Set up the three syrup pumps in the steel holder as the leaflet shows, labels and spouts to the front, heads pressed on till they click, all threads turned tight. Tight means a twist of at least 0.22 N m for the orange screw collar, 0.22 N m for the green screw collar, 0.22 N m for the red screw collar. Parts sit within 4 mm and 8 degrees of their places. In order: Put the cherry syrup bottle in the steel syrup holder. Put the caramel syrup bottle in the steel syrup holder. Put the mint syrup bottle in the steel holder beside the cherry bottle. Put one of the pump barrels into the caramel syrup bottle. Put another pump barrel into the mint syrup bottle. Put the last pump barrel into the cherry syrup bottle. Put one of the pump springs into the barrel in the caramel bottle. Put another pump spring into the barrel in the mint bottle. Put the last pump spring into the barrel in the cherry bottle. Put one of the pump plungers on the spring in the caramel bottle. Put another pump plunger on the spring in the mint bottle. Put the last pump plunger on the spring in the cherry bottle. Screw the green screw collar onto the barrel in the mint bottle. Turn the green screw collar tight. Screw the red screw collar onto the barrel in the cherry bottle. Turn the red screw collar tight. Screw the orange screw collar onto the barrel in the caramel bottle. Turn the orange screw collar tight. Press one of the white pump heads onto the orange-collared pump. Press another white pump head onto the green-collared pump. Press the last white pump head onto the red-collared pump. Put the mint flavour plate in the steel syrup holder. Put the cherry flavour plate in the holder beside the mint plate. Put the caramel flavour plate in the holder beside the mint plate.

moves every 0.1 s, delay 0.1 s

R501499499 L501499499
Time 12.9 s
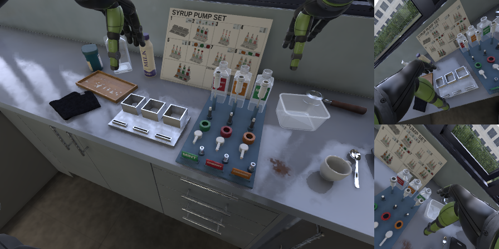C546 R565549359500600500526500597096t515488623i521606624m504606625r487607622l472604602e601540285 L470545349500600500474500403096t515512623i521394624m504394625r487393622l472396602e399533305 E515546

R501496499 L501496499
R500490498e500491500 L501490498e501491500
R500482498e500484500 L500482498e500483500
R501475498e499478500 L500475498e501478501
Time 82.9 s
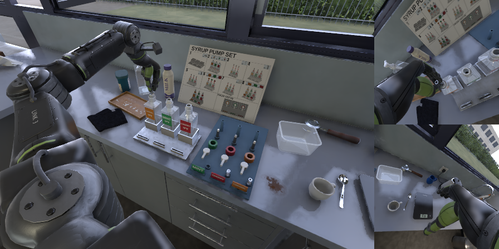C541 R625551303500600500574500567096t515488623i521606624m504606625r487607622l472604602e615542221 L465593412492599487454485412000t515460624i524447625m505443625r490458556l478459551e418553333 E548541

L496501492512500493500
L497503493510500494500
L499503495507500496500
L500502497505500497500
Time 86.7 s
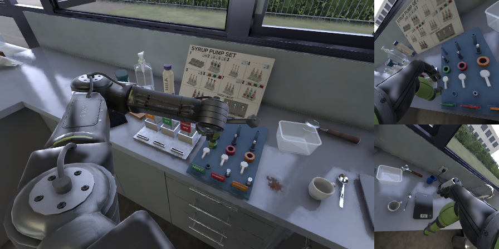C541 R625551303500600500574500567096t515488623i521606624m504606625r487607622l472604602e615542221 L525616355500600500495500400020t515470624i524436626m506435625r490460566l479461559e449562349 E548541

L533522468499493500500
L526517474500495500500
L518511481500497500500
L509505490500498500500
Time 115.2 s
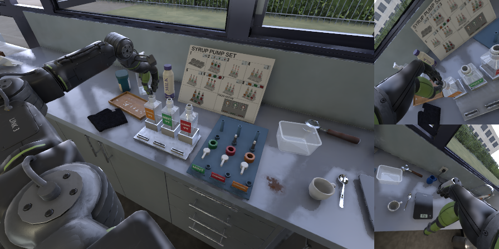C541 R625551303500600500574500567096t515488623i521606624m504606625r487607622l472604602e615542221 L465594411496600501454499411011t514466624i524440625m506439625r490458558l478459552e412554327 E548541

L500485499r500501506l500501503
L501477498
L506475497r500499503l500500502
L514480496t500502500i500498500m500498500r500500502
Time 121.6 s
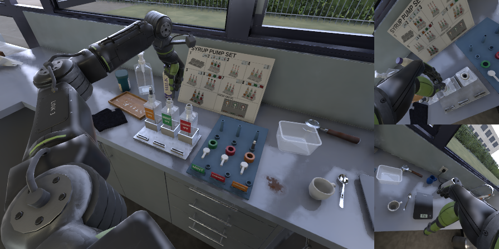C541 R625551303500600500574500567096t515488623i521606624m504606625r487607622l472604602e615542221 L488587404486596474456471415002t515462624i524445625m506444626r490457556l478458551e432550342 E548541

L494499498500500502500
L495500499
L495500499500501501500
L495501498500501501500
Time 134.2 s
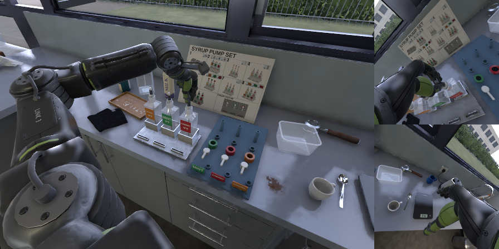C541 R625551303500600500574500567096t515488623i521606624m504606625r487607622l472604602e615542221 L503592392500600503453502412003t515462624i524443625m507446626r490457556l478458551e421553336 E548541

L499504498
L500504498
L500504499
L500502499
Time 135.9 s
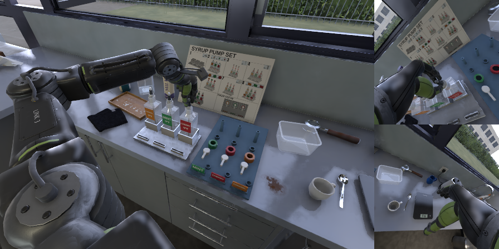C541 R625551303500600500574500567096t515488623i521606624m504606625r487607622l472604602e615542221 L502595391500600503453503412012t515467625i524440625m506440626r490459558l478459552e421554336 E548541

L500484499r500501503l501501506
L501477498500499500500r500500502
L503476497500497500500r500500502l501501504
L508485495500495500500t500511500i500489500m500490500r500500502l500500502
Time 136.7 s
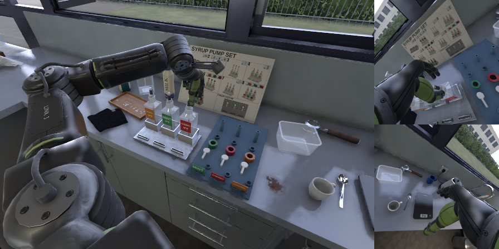C541 R625551303500600500574500567096t515488623i521606624m504606625r487607622l472604602e615542221 L512593387500600502469502405045t515483625i524423625m507423626r490459565l478461559e430553341 E548541

L531535484500485500500r500501501e535502515
L529537485500484500500e537505515
L525540487500484500500
L519542490499484499500
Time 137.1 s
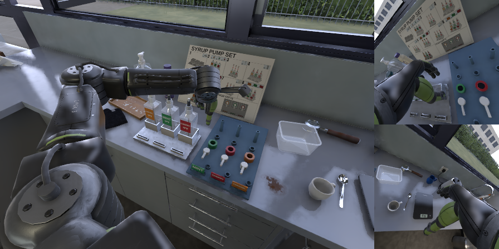C541 R625551303500600500574500567096t515488623i521606624m504606625r487607622l472604602e615542221 L524610382499600501492501400046t515484625i524423625m507422626r490460566l478461559e445555348 E548541

L512544493499485499500
L507538495500488500500
L503527497500491500500
L501515498500494500500
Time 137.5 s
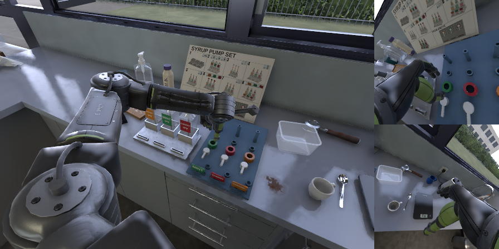C541 R625551303500600500574500567096t515488623i521606624m504606625r487607622l472604602e615542221 L528626380500600500510500401046t515484625i524423625m507422626r490460566l478461559e454562350 E548541

L500506498
hold
hold
L499505499
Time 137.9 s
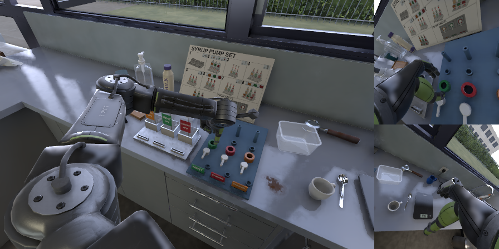C541 R625551303500600500574500567096t515488623i521606624m504606625r487607622l472604602e615542221 L528628380500600500513500401046t515484625i524423625m507422626r490460566l478461559e455562350 E548541

L499512499
L500517498e504505500
L500518499t500493500i500506500m500507500e505505500
L500516499t500487500i500512500m500513500e505505500
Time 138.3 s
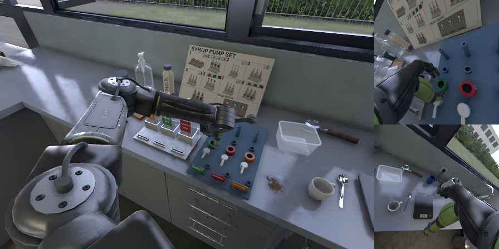C541 R625551303500600500574500567096t515488623i521606624m504606625r487607622l472604602e615542221 L527636380500600500513500401044t515482625i524424625m506424626r490460566l478461559e456565350 E548541

L500511498i500512500e504504500
Lt501491498i499504499m500504498r500500499
Lt502479493i498507497m499508495r500500497l501500498
Lt504467487i498513495m499514493
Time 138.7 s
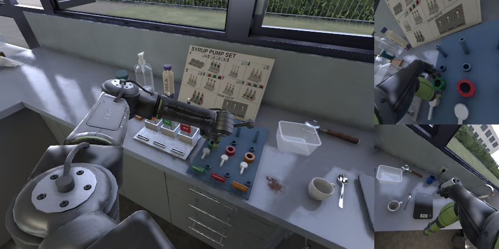C541 R625551303500600500574500567096t515488623i521606624m504606625r487607622l472604602e615542221 L528638380500600500513500401030t515475624i524430625m506430625r490460565l478461559e457566350 E548541

Lt503468488i498515496m499515494r500500497l501499497
L499498499t503467487i498516495m500516494r500500497
L499489499500498500500l501500498
L498476500500495500500i498517495r500500497l500500498
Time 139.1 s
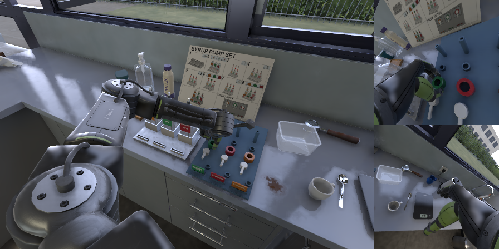C541 R625552303500600500574500567096t515488623i521606624m504606625r487607622l472604602e615542221 L527637379500600500514500401028t515474624i524430625m506430625r490460561l479460556e457565350 E548541

L494461502500491500500l500500498
L490451502500488500500
L488445503500486500500t503468487r500499497l500499498
L487445504500486500500t503469488i497516496l500499498e498480501
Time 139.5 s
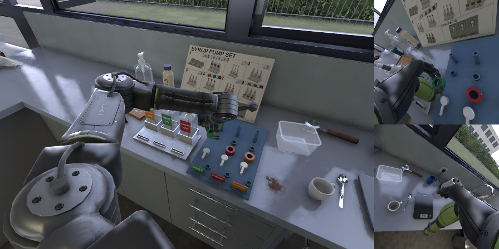C541 R625551303500600500574500567096t515488623i521606624m504606625r487607622l472604602e615542221 L524618381500600500530500405028t515474624i524430625m506430625r490460559l478460553e455560350 E548541

L486445505500486500500
L485445506500486500500
L482447507500486501500t503471489i498515496m499515495r500499499l500499499
L477451510500486501500
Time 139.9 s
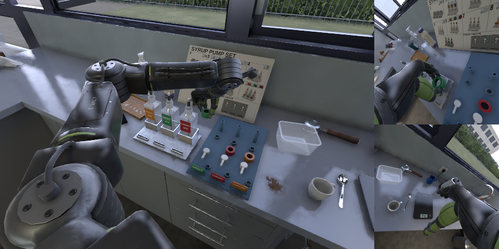C541 R625552303500600500574500567096t515488623i521606624m504606625r487607622l472604602e615542221 L517595385500600500549500413028t515474624i523430625m506430625r490459557l478459552e453552350 E548541

L469458513500487500500t502472490r500498499
L462467517500487500500e483485495
L456479520500486501500m501514495e481487494
L453489521500486501500t502473490e481494494
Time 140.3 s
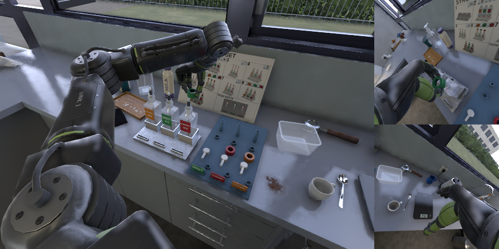C541 R625551303500600500574500567096t515488623i521606624m504606625r487607622l472604602e615542221 L501581392500600500566500424028t515474624i523430625m505430625r490457556l478458551e446546348 E548541

L455498521501487500500
L460502518501489500500
L473508512501491501500
L487512505501494501500
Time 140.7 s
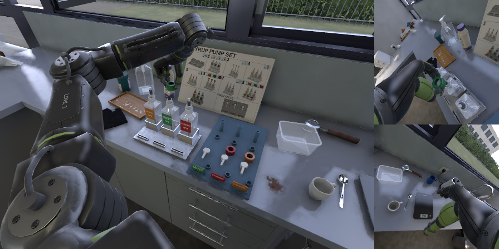C541 R625551303500600500574500567096t515488623i521606624m504606625r487607622l472604602e615542221 L485582400500600500577501437029t515474624i524430625m506430625r490457556l478458551e439548345 E548541

L496509500
L499502498500499500500
hold
L500498499
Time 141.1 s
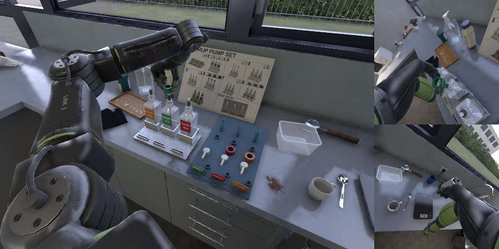C541 R625551303500600500574500567096t515488623i521606624m504606625r487607622l472604602e615542221 L484585401499600500579501439029t515474624i524430625m506430625r490457556l478458551e439548345 E548541

hold
L500499499
L501503499
L501507500499500501500
L501510501496500503500
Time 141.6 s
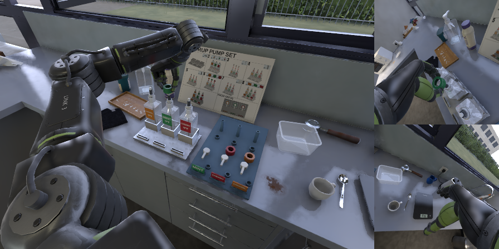C541 R625551303500600500574500567096t515488623i521606624m504606625r487607622l472604602e615542221 L484586401499600500579501439029t515474624i524430625m506430625r490457556l478458551e439549346 E548541

L502511501494500504500
L502513500492500506500
L501514500491500506500
L501511500492500505500
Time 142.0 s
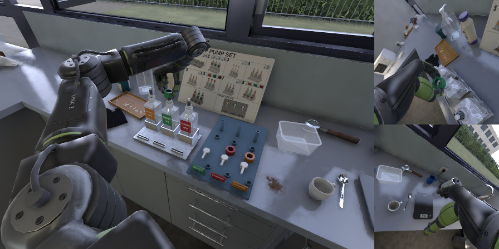C541 R625551303500600500574500567096t515488623i521606624m504606625r487607622l472604602e615542221 L484592402492599490579500439029t515474624i524430625m506430625r490457556l478458551e445549348 E548541

L501507499495500504500
L500503499498500502500
hold
hold
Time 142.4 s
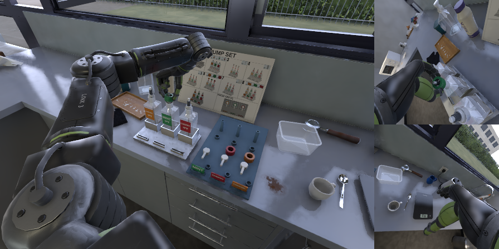C541 R625551303500600500574500567096t515488623i521606624m504606625r487607622l472604602e615542221 L484595402487598483579500439029t515474624i524430625m506430625r490457556l478458551e448550348 E548541

hold
L500498499499500500500
L502499501496500502500
L504501502493500504500
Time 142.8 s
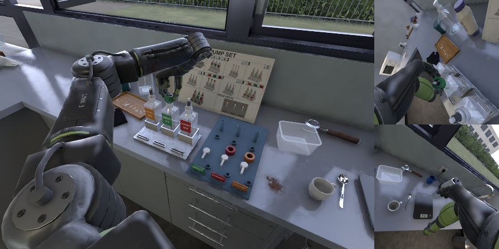C541 R625551303500600500574500567096t515488623i521606624m504606625r487607622l472604602e615542221 L485595402486597480579499439029t515474624i524430625m506430625r490457556l478458551e450550349 E548541

L503502501494500504500
L501502500
L499501498
L498500496t501472490
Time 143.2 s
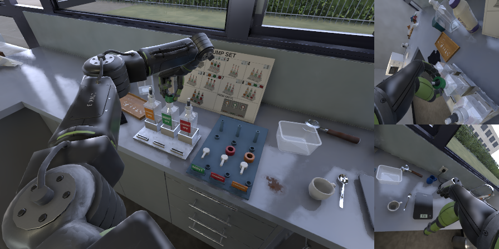C541 R625551303500600500574500567096t515488623i521606624m504606625r487607622l472604602e615542221 L485597403483595475579498439029t515474624i524430625m506430625r490457556l478458551e453550350 E548541

L497500495
L497501495501500500500
L498501495506500497500
L498500495511500493500
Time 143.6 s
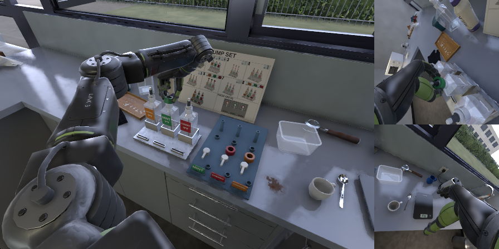C541 R625551303500600500574500567096t515488623i521606624m504606625r487607622l472604602e615542221 L484598402484596479579499439028t513474624i524430625m506430625r490457556l478458551e450551349 E548541

L497499495513500491500
L497499495513500491500e477501493
L498500496511500493500e483498494
L500500498507500495500t504473490e489500496
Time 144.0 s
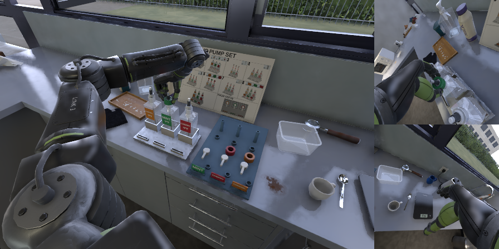C541 R625551303500600500574500567096t515488623i521606624m504606625r487607622l472604602e615542221 L484599401497600497579501439028t513474624i524430625m506430625r490457556l478458551e440551346 E548541

L501499498503500497500
hold
hold
hold
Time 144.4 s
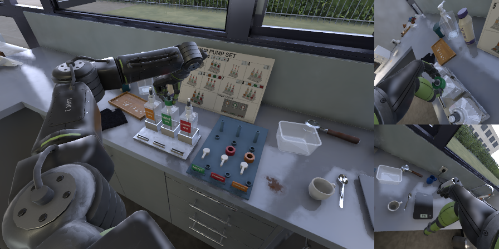C541 R625551303500600500574500567096t515488623i521606624m504606625r487607622l472604602e615542221 L484599401499600500579500439029t514474624i524430625m506430625r490457556l478458551e438552345 E548541

L499498499
L499499499501501500500
L500500499501507500500
L500502499500516500500
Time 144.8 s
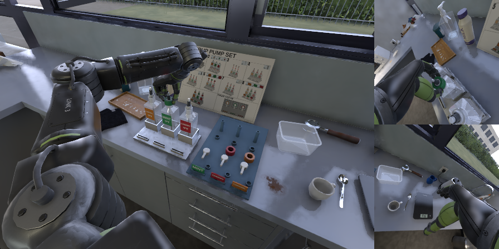C541 R625551303500600500574500567096t515488623i521606624m504606625r487607622l472604602e615542221 L484599401499600500576501436029t514474624i524430625m506430625r490457556l478458551e437552345 E548541

L500502499500531499500t503471490
L499502499499546500500
L499503498499554500500
L499503498500556500500
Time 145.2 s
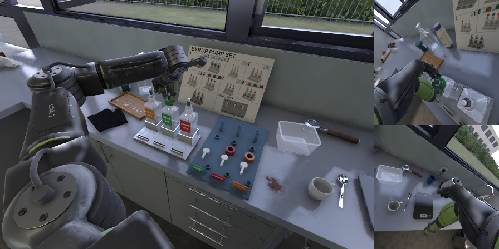C541 R625551303500600500574500567096t515488623i521606624m504606625r487607622l472604602e615542222 L484599402499600500526500404028t514474624i523431625m506430625r490457556l478458551e424554338 E548541

L499502498500553500500
L500502498500549500500
L500503499500546499500
L499502499500544499500
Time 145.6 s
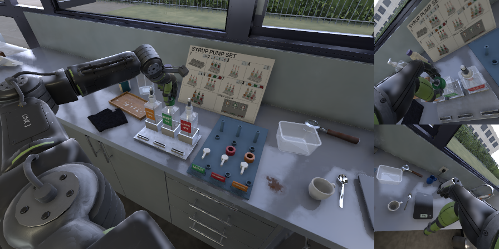C541 R625551303500600500574500567096t515488623i521606624m504606625r487607622l472604602e615542222 L484599402499600500454500411029t514474624i523431625m506430625r490457556l478458551e415554330 E548541

L499502498500542500500
L499502498500542500500
L499502499499543500500
L500502499499541500500
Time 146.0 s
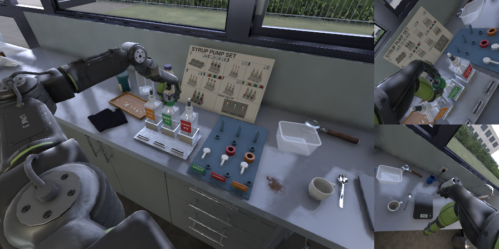C541 R625551303500600500574500567096t515488623i521606624m504606625r487607622l472604602e615542222 L484600401499600500411499454029t515474624i523431625m506431625r490457556l478458551e417554332 E548541

L500502499500533500500
L500502499500522500500t502480494i499510497m499509497
L500502499500511500500t500495499i500502499m500502499
L500502500500502500500t500502500i500498500m500498500
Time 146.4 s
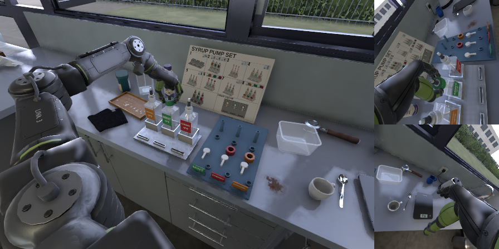C541 R625551303500600500574500567096t515488623i521606624m504606625r487607622l472604602e615542221 L484600402500600501401500487029t515475624i524430625m506431625r490457556l478458551e422554336 E548541

L499502500499494500500t499503500i500496500m501496500
L499501499499486501500t499503500i500496500m500496500
L499500498500473501500m500497500
L500498498500462500500t500503500m500500501
